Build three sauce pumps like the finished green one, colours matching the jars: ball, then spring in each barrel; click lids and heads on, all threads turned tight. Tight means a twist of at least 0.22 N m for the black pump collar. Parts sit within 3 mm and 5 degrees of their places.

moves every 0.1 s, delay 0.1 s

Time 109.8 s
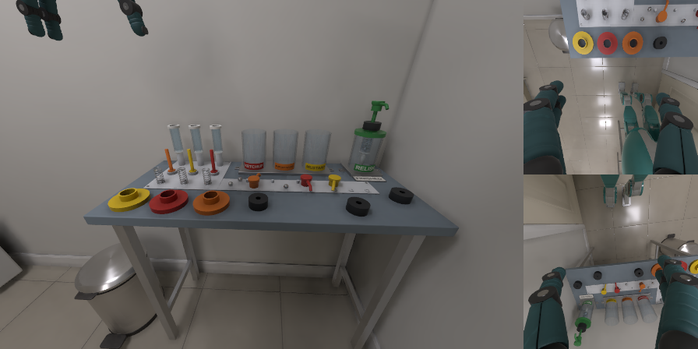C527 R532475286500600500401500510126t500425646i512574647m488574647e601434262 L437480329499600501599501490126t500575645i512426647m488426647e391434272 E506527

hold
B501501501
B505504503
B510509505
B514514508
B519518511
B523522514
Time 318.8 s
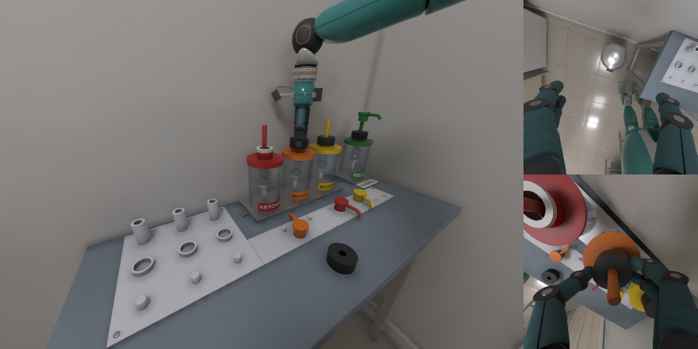C524 R526528373500600501527499596047t500469645i512533647m488532646e585454329 L380481243499600500571501571126t500575645i512426647m488426647e396436171 E455524

R501501501499447499500t500496500i500503500m500503500
R500499501499444500500t500494500i500504500m500504500
R501500500499443500500t500496501i500502500
R500500501499444500500
R500500501500444500500e500499500
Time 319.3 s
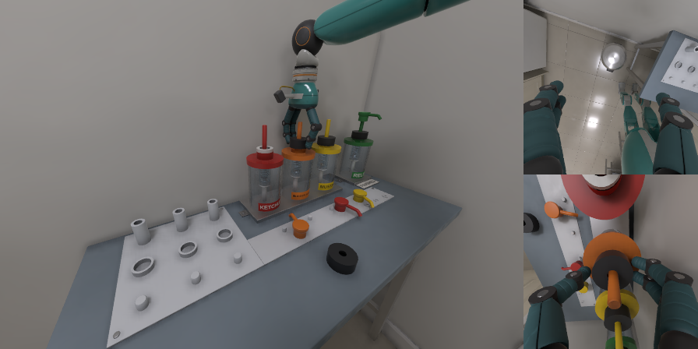C524 R526528373501600500443500582057t500462645i512537646m488537646e585455329 L380481243499600500571501571126t500575645i512426647m488426647e396435171 E455524

R500501501500443500500
R500500501499444500500
R500500501499444499500
R499500501499443500500
R499501501499444500500e499499500
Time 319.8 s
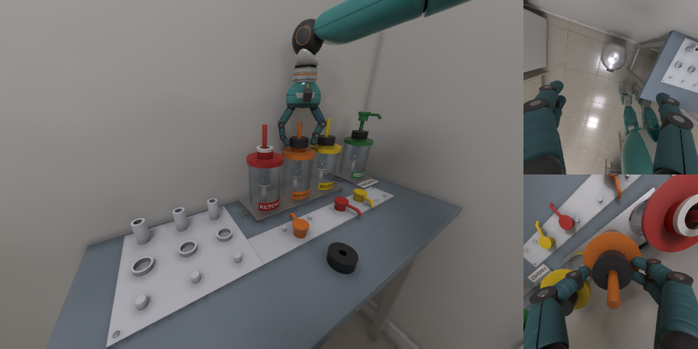C524 R526528374501600500400501493058t500462646i512537646m488537646e584455329 L380481243499600500571501571126t500575645i512426647m488426647e396435171 E455524

R499500500499444500500
R498500500500443500500
R499500500500444500500
R499501500499444499500
R499500499499444499500
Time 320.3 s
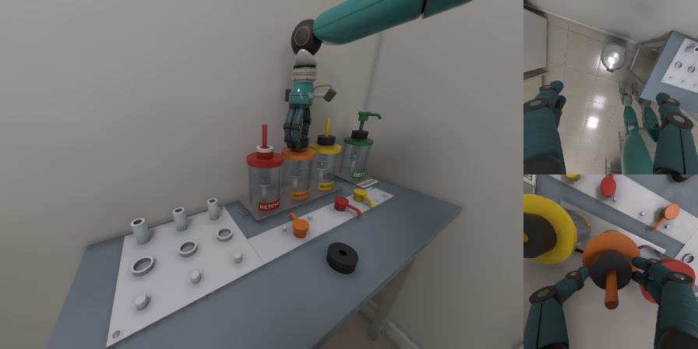C524 R525528374501600501455501410058t500462646i512537646m488537646e584456330 L380481243499600500571501571126t500575645i512426647m488426647e396435171 E455524

R499500499499443500500t500504500i500496500m500496500e499498500
R500500499500443500500t500505500i500490500m500490500
R500500500500448500500t500505500i500495500m500495500
R500501500499467500500t500505500i500499500m500495500
Rt500501500i500499500m500499500
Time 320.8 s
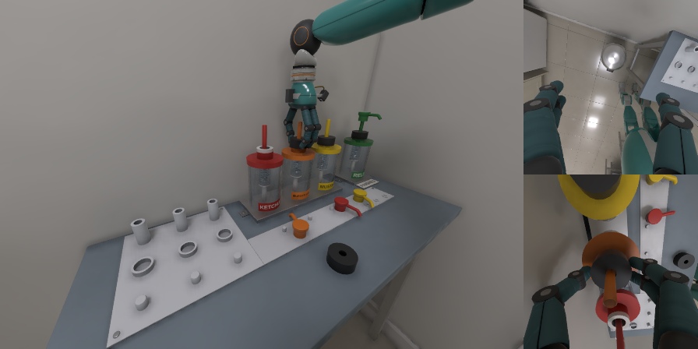C524 R525528374501600501553500415049t500466646i512533647m488532647e584456330 L380481243499600500571501571126t500575645i512426647m488426647e396435171 E455524

R500500500500498500500t500515496i500487497m500488497
Rt500529490i500475493m500476493
Rt500538483i500468489m500469489
R500500500500504500500
R500500501501523500500t500538483i500468489m500469489
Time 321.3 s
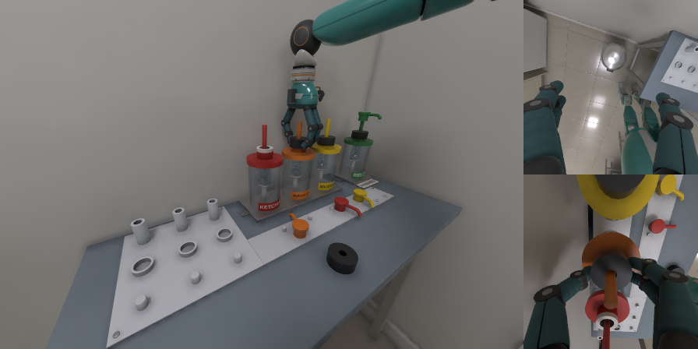C524 R525528374501600501562500421044t500469645i512531646m488530646e584457330 L380481243499600500571501571126t500575645i512426647m488426647e396435171 E455524

R500500501501544500500
R500500501501554500500
R501500501501556500500
R501500501501557501500e499496500
R501500500501556501500
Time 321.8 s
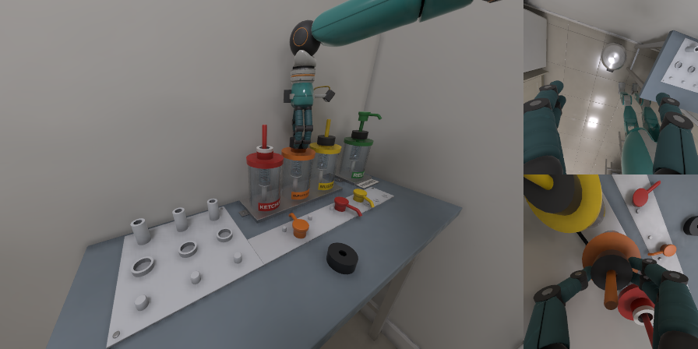C524 R525528374501600500492500400044t500469645i512531646m488530646e584457330 L380481243499600500571501571126t500575645i512426647m488426647e396435171 E455524

R501500500501556500500
R501500500501556499500
R501500500501557499500
R501500500502556500500
R501500499502556500500e501496499
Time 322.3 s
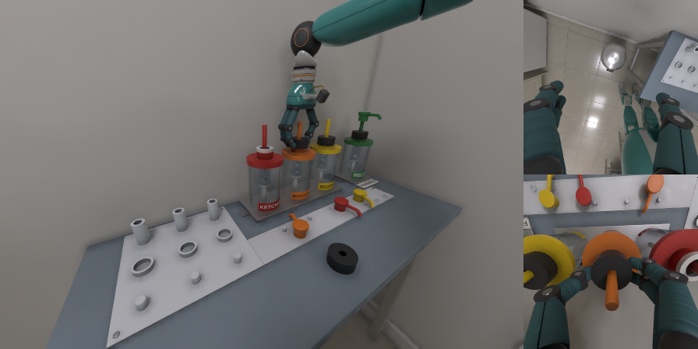C524 R525529374501600500410501456044t500469645i512531646m488530646e584456330 L380481243499600500571501571126t500575645i512426647m488426647e396435171 E455524

R501500499501556499500
R501500499500556499500
R501500499501557500500
R500500499501557500500
R500500499500556499500e498497500
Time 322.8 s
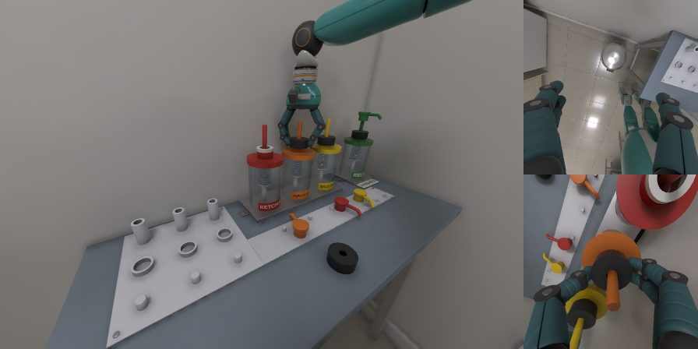C524 R526529374500600501417500555044t500469645i512531646m488530646e585455329 L380481243499600500571501571126t500575645i512426647m488426647e396435171 E455524

R500500499500556499500
R500500499501556500500t500529489i500475493m500476493
R500500499501557500500t500510498i500491499m500492499
R500500499500549500500t500499500i500501500m500501500
R500500499499510500500t500498500i500502500m500502500
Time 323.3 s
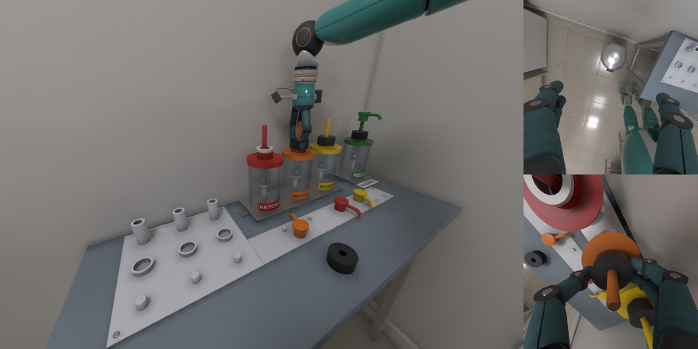C524 R526529373500600501505499600045t500469645i512532646m488530646e585455329 L380481243499600500571501571126t500575645i512426647m488426647e396435171 E455524

R500500500499469500500t500497500i500503500m500503500e499498500
R500500500499448500500t500497500i500503500m500503500
R500499501499444500500t500495500i500504500m500505500
R501500501499444499500i500503500
R500500501500444500500i500501500
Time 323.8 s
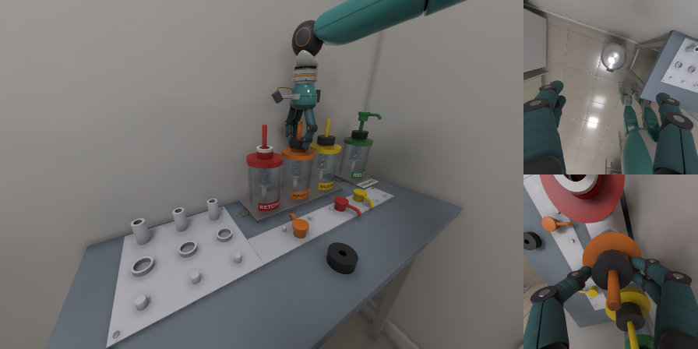C524 R526528373501600500462500592054t500464645i512536647m488535646e584455329 L380481243499600500571501571126t500575645i512426647m488426647e396435171 E455524

R500500501500443500500m500501500
R500500501499444500500e499499500
R499500501499444500500
R499500501499443500500
R499501500499444499500
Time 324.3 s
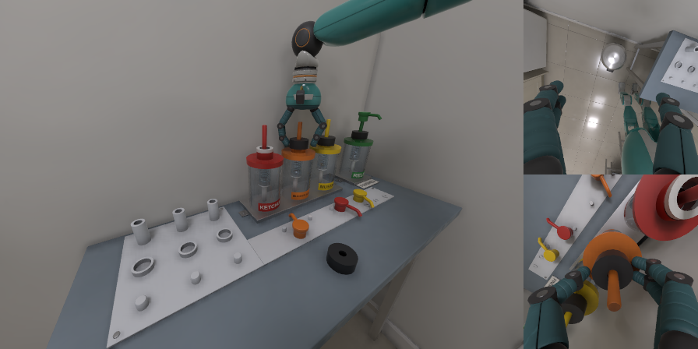C524 R526529374501600500401501514059t500461645i512537646m488537646e584455329 L380481243499600500571501571126t500575645i512426647m488426647e396435171 E455524

R499500501500444500500
R499500501500444500500e500499500
R500500500499444500500
R499500499499444499500
R499500500499443500500
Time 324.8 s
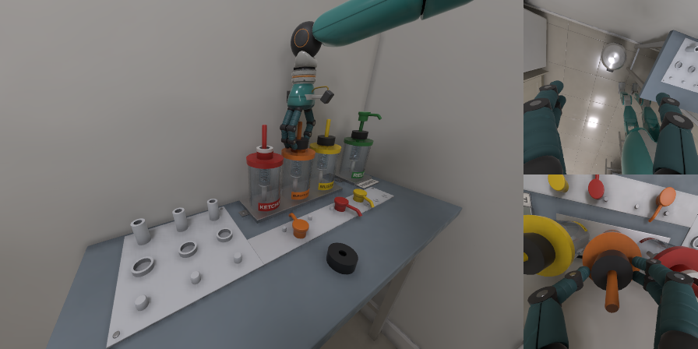C524 R525529374501600501438501422059t500461645i512537646m488537646e584456330 L380482243499600500571501571126t500575645i512426647m488426647e396436171 E455524

R499500499499443500500
R500500499499444500500t500504500i500496500m500496500e500499500
R499500499500444500500t500510500i500495500m500495500
R499500499500448500500t500505500i500495500m500495500
R500500500500467500500t500505500i500495500m500495500
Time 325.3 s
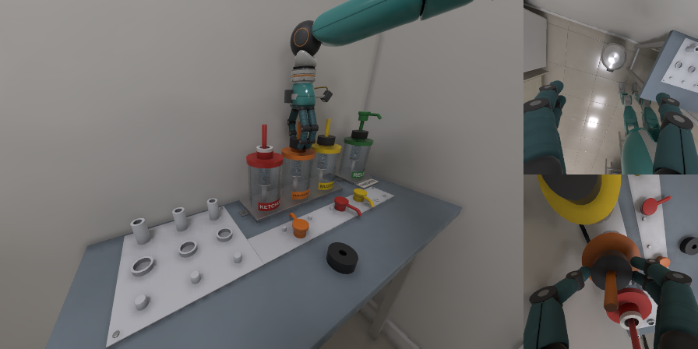C524 R525528374501600501536500407052t500465645i512535647m488535647e584456330 L380481243499600500571501571126t500575645i512426647m488426647e396435171 E455524

R500500500500487500500t500498500i500499500m500495500
Rt500501500m500499500
Rt500516497i500488498m500489498
R500500500500504500500t500531490i500477494m500479494
R500500501500523500500t500539483i500469490m500470490
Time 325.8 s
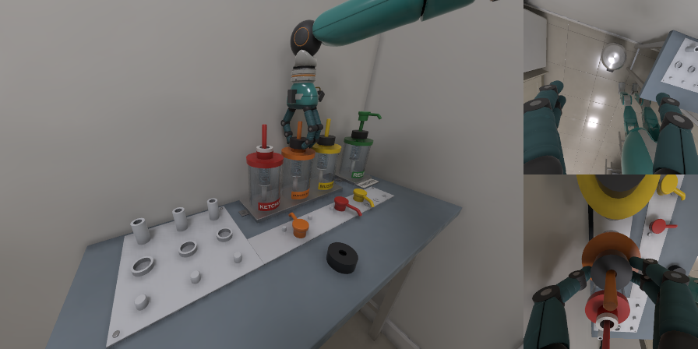C524 R525528374501600501562500421047t500468645i512533647m488531647e584457330 L380481243499600500571501571126t500575645i512426647m488426647e396435171 E455524

R501500501500544500500
R501500501500554500500i500468489m500469489e500497499
R501500500501556500500
R501500500501557500500t500536484i500469490m500470490
R501500500501556501500
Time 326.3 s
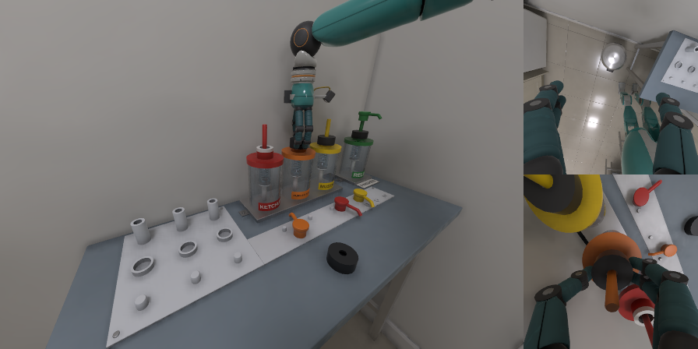C524 R525529374501600501493501400044t500470645i512532646m488530646e584456330 L380481243499600500571501571126t500575645i512426647m488426647e396435171 E455524

R501500500501556501500
R501500500501556500500e500496499
R501500499501557500500
R501500499501557500500
R501500499501556501500
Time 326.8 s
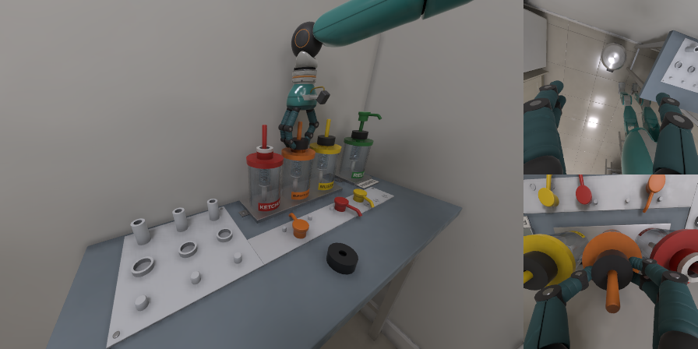C524 R526529374500600501410501456044t500470645i512532646m488530646e584456329 L380481243499600500571501571126t500575645i512426647m488426647e396435171 E455524

R501500499501556500500
R500500499500556500500
R500500499500556500500e498495500
R500500499501557500500
R500500499501556500500
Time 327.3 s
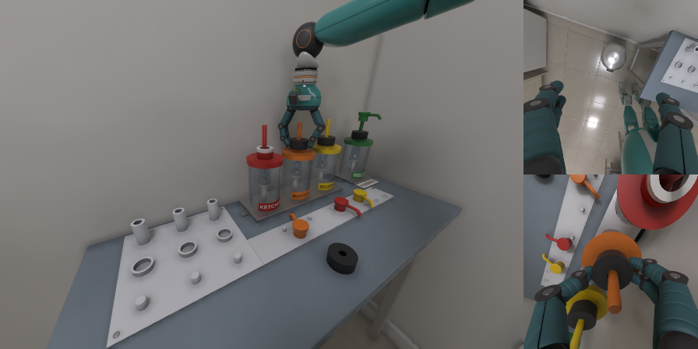C524 R526529374500600501416500555044t500470645i512532646m488530646e584455329 L380481243499600500571501571126t500575645i512426647m488426647e396435171 E455524

R500500499501557500500
R499500499501557500500t500528490i500477494m500477494
R499500499501556501500t500510498i500492499m500492499
R499500500501548501500t500499500i500501500m500501500
R500500500500511500500t500498500i500502500m500502500
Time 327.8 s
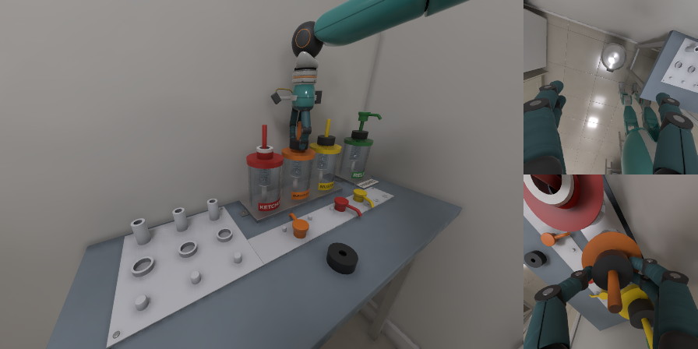C524 R526529373501600501505499600045t500470645i512532647m488531647e585455329 L380481243499600500571501571126t500575645i512426647m488426647e396435171 E455524

R501500501499469499500t500497500i500503500m500503500
R501500501499448499500t500497500i500503500m500504500e499498500
R501500501500443500500t500494500i500504500m500504500
R500499501500444500500t500495500i500502500
R500500501499444500500t500497500
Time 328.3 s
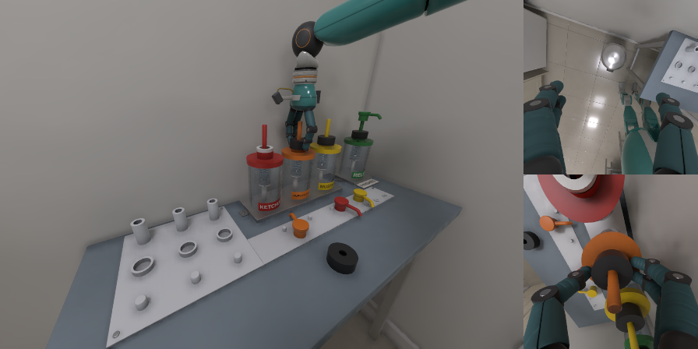C524 R526529373500600501461499592055t500464645i512537647m488536647e585454329 L380481243499600500571501571126t500575645i512426647m488426647e396435171 E455524

R500500501499443499500
R500500501499444499500
R499500501500444500500e499498500
R499501501499443500500
R499500501499443500500
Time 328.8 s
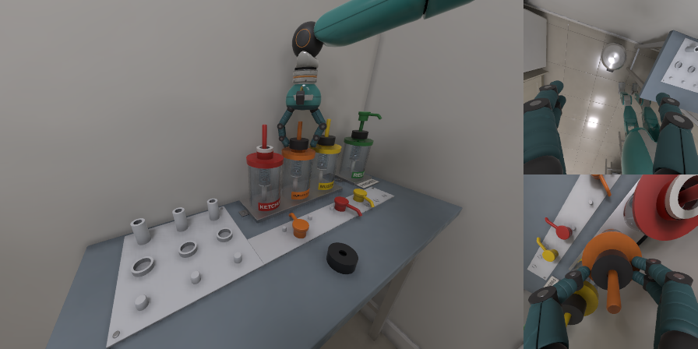C524 R526529374500600501401500514058t500462645i512537647m488537647e584455329 L380481243499600500571501571126t500575645i512426647m488426647e396435171 E455524

R499501500499444499500
R499500500500444499500
R499500500500444500500
R499499500499443500500
R499500500499444499500e499499500
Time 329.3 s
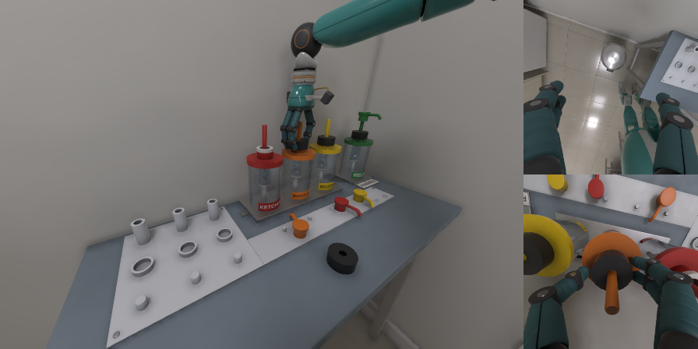C524 R525529374500600501438501422059t500462645i512537647m488537647e584457330 L380481243499600500571501571126t500575645i512426647m488426647e396435171 E455524

R499500499500444500500
R499500499500444500500t500504500i500496500m500496500
R500499499499443500500t500505500i500495500m500495500
R500500499499447499500t500505500i500495500m500495500
R500500500500467499500t500505500i500495500m500495500
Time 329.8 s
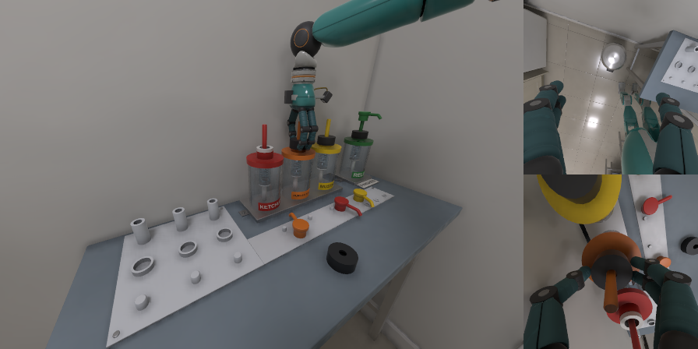C524 R525529374500600500536500407053t500464645i512535647m488535647e584457330 L380481243499600500571501571126t500575645i512426647m488426647e396435171 E455524

R499500500500487500500t500505500i500495500m500495500
Rt500506499i500495499m500495499
R500500500t500521494i500483496m500483496
R500500500500505500500t500534486i500472491m500473491
R500500500501524500500t500538483i500469489m500470489e499497500
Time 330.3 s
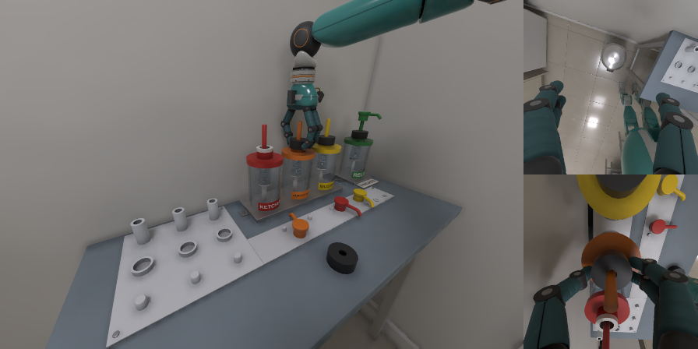C524 R525529374501600500562500422046t500468645i512532647m488531647e584457330 L380481243499600500571501571126t500575645i512426647m488426647e396435171 E455524

R500500501501544500500t500538483i500468489m500469489
R500500501501554500500
R501500501501556500500
R501500500501556500500i500469490e500496499
R501500500501556501500
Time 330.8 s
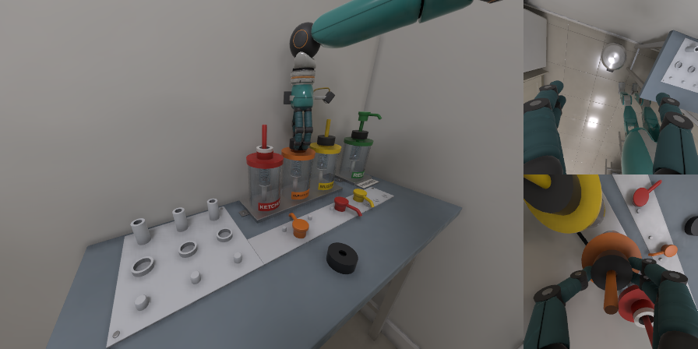C524 R525529374501600500492501400044t500469645i512531646m488530646e584457330 L380481243499600500571501571126t500575645i512426647m488426647e396435171 E455524

R501500500501556500500
R501500500501557500500t500536484i500470490m500470490
R501500500501557500500
R501500500501557500500
R501500499501556499500e500496499
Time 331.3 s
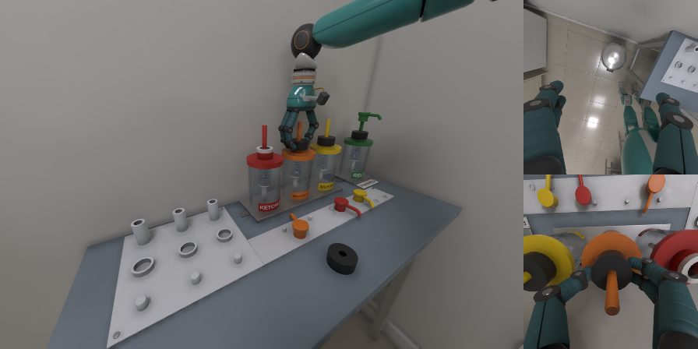C524 R526530374501600500410500456044t500469645i512531646m488530646e584457330 L380482243499600500571501571126t500575645i512426647m488426647e396436171 E455524

R501500499501556499500
R501500499501557499500
R501500499501557499500
R500500499501557499500
R500500499501556500500
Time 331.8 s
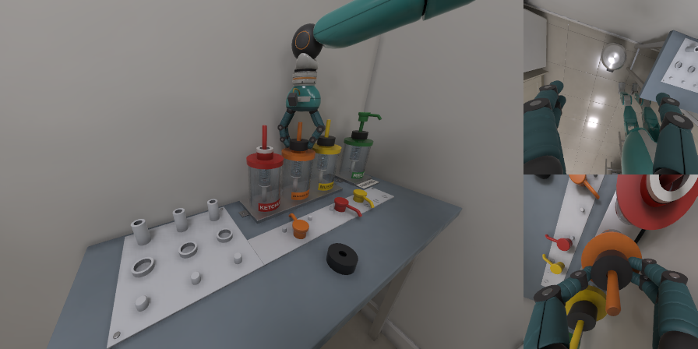C524 R526530374501600500417500555044t500469645i512531646m488530646e584456329 L380482243499600500571501571126t500575645i512426647m488426647e396436171 E455524

R500500499501556500500e499496500
R500500499500556500500t500528490i500477494m500477494
R500500499500556500500t500510498i500492499m500492499
R500500499500549500500t500499500i500501500m500501500
R500500499500511500500t500498500i500502500m500502500
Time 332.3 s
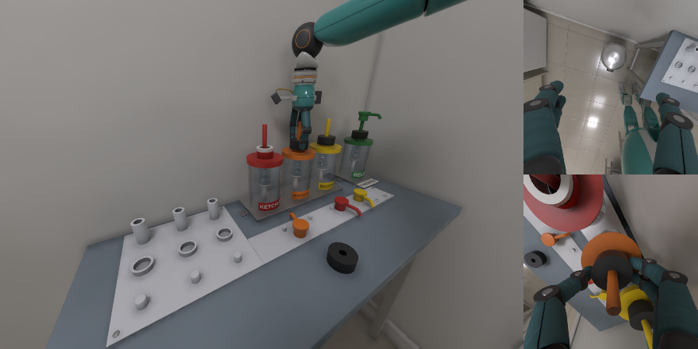C524 R526529373501600501505499600045t500469645i512532647m488531647e584454329 L380481243499600500571501571126t500575645i512426647m488426647e396435171 E455524

R500500500499469499500t500497500i500502500m500503500
R501500501499448499500t500496500i500503500m500503500
R500500501499444500500t500495500i500504500m500505500e499498500
R500500501499443500500
R500499501499443500500i500502500
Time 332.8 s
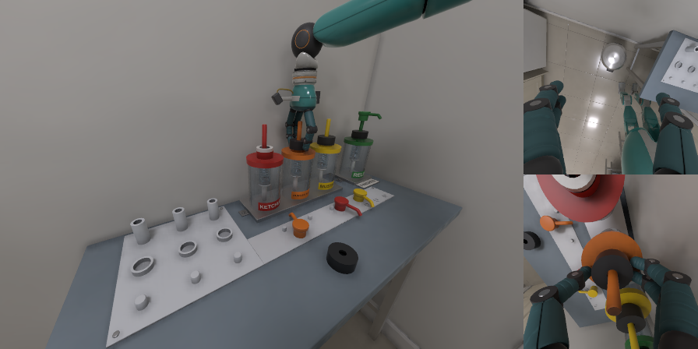C524 R526530373501600500462500592055t500464645i512536647m488535647e584455329 L380481243499600500571501571126t500575645i512426647m488426647e396435171 E455524

R500500501499443500500m500501500
R500501501499444500500
R499501501499444500500
R499500501499444500500e499499500
R499500500500444500500
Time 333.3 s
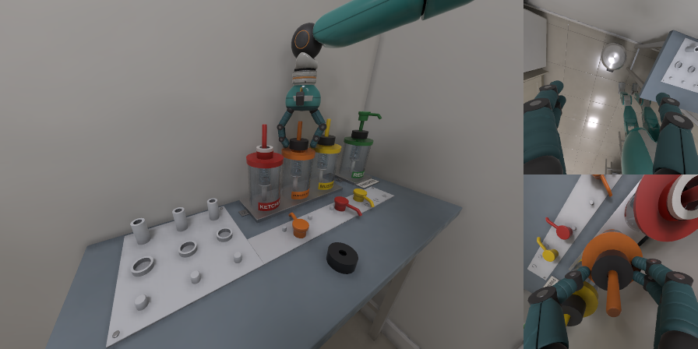C524 R526529374501600500401501514059t500462645i512538647m488538647e584456330 L380481243499600500571501571126t500575645i512426647m488426647e396435171 E455524

R499499500500443500500
R500500500499444500500
R499500500499444500500
R499500500499444500500
R499500500499444499500e497499501
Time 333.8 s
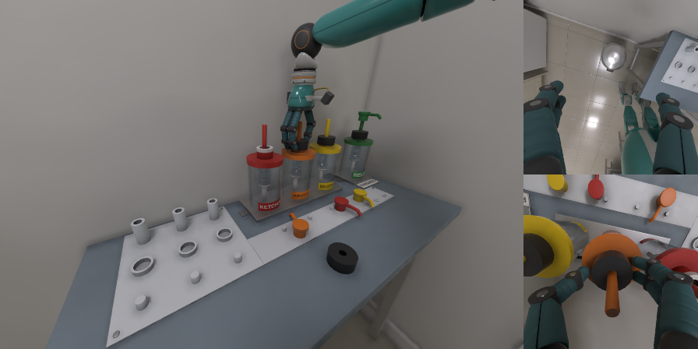C524 R525529374501600501438501422059t500462645i512538647m488538647e584457330 L380481243499600500571501571126t500575645i512426647m488426647e396435171 E455524

R499500500500444499500
R499500499500444500500t500504501i500496500m500496500
R500501499499444500500t500510501i500490500m500495500
R500500500499447500500t500505500i500495500m500495500
R499499500499467500500t500500499i500495500m500495500
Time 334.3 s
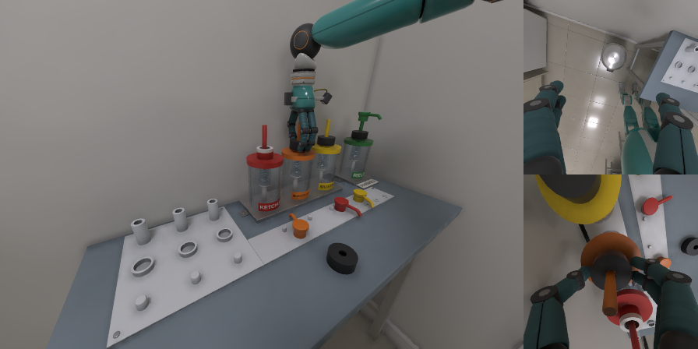C524 R525530374501600501536500407052t500466646i512534647m488535647e584457330 L380482243499600500571501571126t500575645i512426647m488426647e396436171 E455524

R500500499500487500500t500499500i500499500m500495500
R500500500t500508499i500494499m500495499
Rt500524494i500483496m500484496
Rt500536485i500472491m500473491
Rt500539482i500468489m500470489
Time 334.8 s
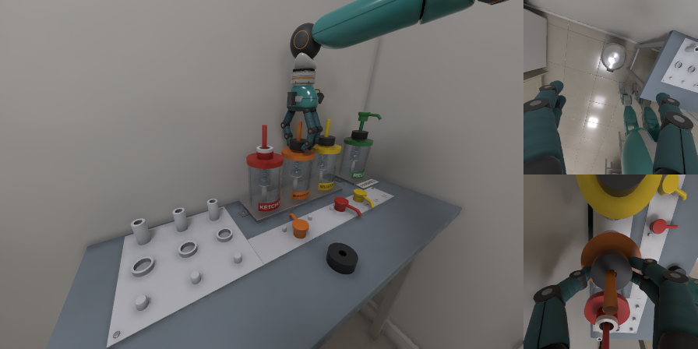C524 R525530374501600501562500422046t500468646i512532647m488531647e584458330 L380481243499600500571501571126t500575645i512426647m488426647e396435171 E455524

R501500500500513500500i500467489m500469489
R501500501500535500500e499497500
R501500501500550500500t500537483
R502500501501556500500i500468489
R502500501501557500500
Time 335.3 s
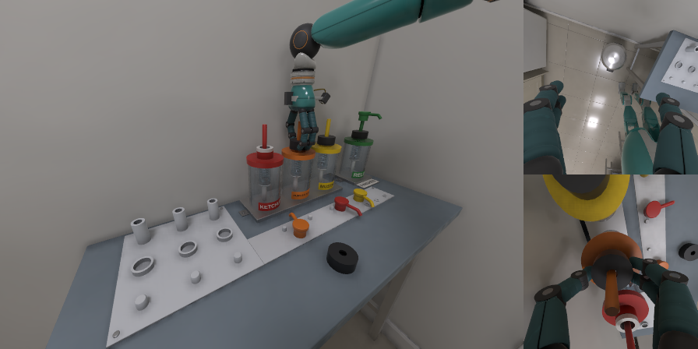C524 R525530374501600500524500403044t500470645i512532647m488530646e584457330 L380481243499600500571501571126t500575645i512426647m488426647e396435171 E455524

R502500501501557500500
R502500501501556500500e500496499
R502500500501557501500
R503500500501557501500
R503500500501556500500
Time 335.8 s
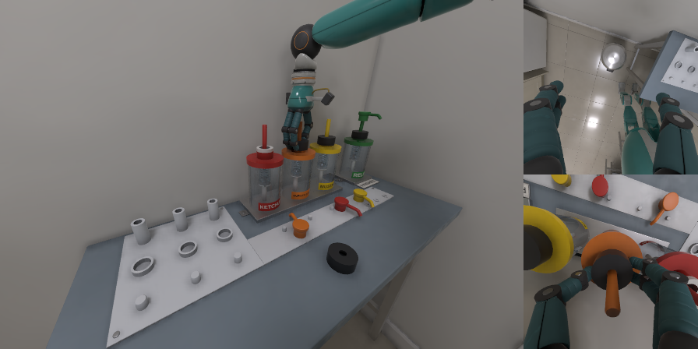C524 R525530374500600500428500431044t500470645i512532646m488531646e584456330 L380481243499600500571501571126t500575645i512426647m488426647e396435171 E455524

R502500499500556499500
R502500499500557500500
R502500499501556500500e500494499
R502500498501556499500
R501500498501556500500
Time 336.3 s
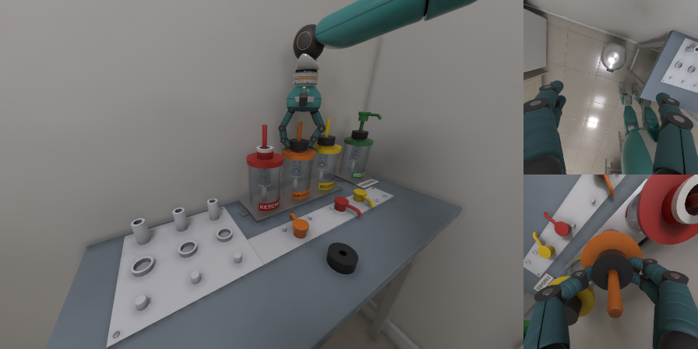C524 R526530374499600500404499527044t500470645i512532646m488531646e585455329 L380481243499600500571501571126t500575645i512426647m488426647e396435171 E455524

R501500498500556500500
R501499498500556500500
R500500498500557500500
R500500499500547500500
R500499499500530500500
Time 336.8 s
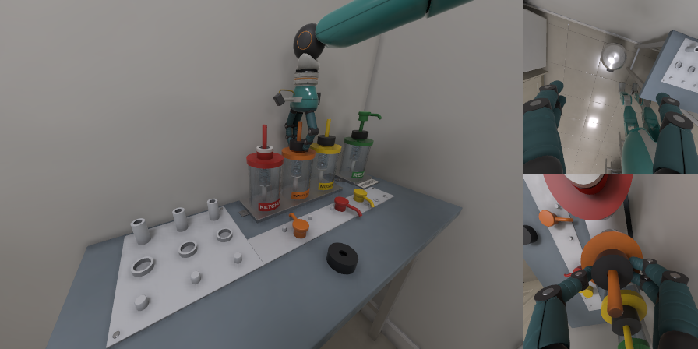C524 R526530373500600501475499597044t500470645i512532646m488531646e585455329 L380481243499600500571501571126t500575645i512426647m488426647e396435171 E455524

R500499499500520500500
R500499500500519500500
R500499500500520500500t500519494i500483496m500484496
R500499500501521500500t500501500i500500501m500500501
R500500500501505500500t500499500i500501500m500501500e498495500
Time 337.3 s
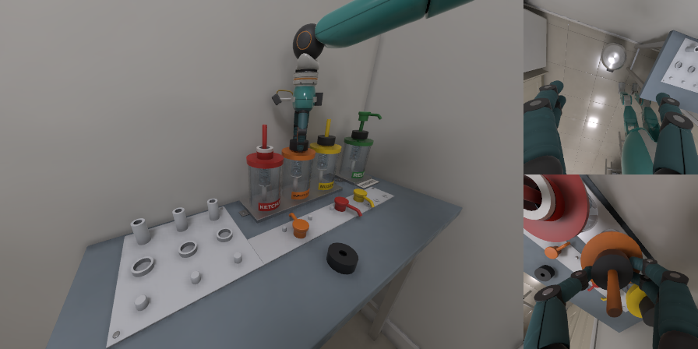C524 R526530373500600501520499598045t500470645i512532647m488531646e585455329 L380481243499600500571501571126t500575645i512426647m488426647e396435171 E455524

R501500500500475500500t500498500i500503500m500503500
R501500500499453499500t500498500i500503500m500503500
R501500501499447499500t500495500i500505500m500505500
R501500501499446500500t500495500i500503500
R500500502499446500500
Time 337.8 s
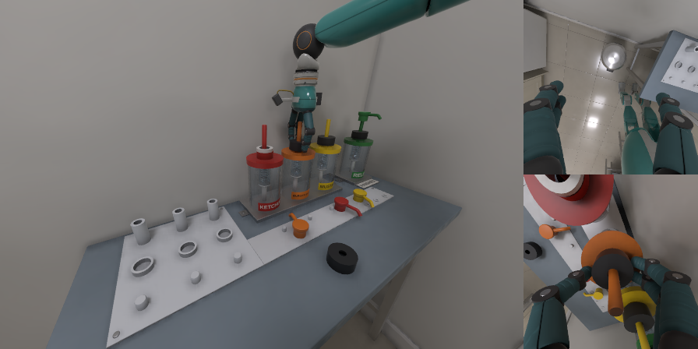C524 R526530373500600501474499596053t500465645i512537647m488535647e585455329 L380481243499600500571501571126t500575645i512426647m488426647e396435171 E455524

R500500502500446500500i500499500
R499500501500446500500
R500500501500446499500e498500501
R499500501500446499500
R498500501499446500500t500505501i500495500m500495500
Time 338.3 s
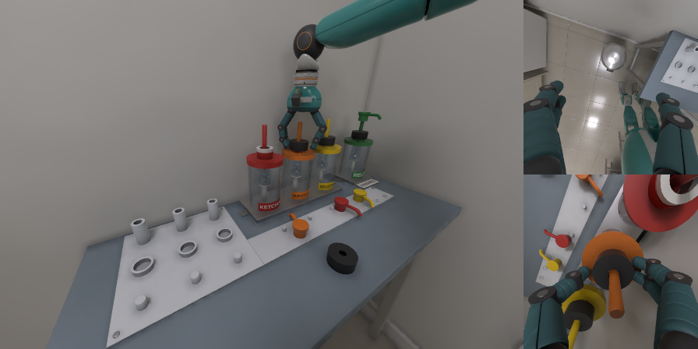C524 R526530374500600501405500531058t500462645i512538647m488537647e585456329 L380481243499600500571501571126t500575645i512426647m488426647e396435171 E455524

R499501500499446500500
R499500500500457500500t500505500i500495499m500495499
R500500500500479499500t500505500i500494500m500495500
Rt500504499i500496499m500497499
Rt500518495i500485497m500486497
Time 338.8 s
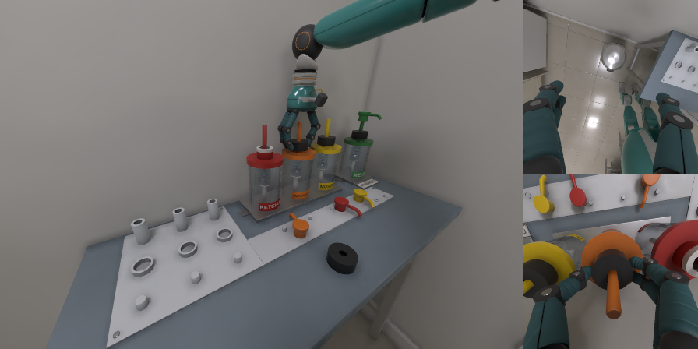C524 R526530374500600501411500455049t500467646i512534647m488533647e584457330 L380481243499600500571501571126t500575645i512426647m488426647e396435171 E455524

R501500500t500532488i500474493m500475493
R501500500500501500500t500538483i500468490m500470490
R501499500500503500500i500468489
R501499499500510500500t500537483i500467489m500469490
R501499499500519500500e500495499
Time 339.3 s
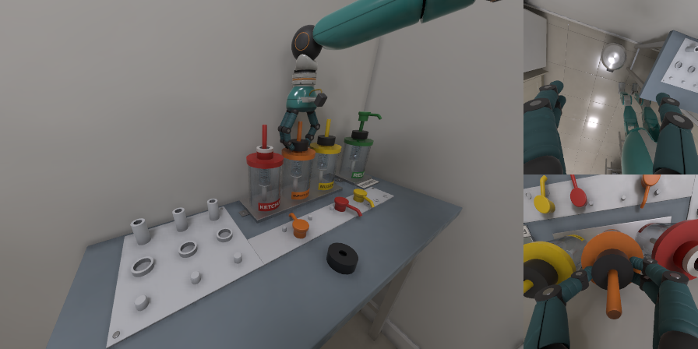C524 R526530374500600500410500457044t500470645i512533647m488531646e584457330 L380481243499600500571501571126t500575645i512426647m488426647e396435171 E455524

R501499499500525500500
R501499499501527500500
R501499499501524500500
R500500500500494500500
hold
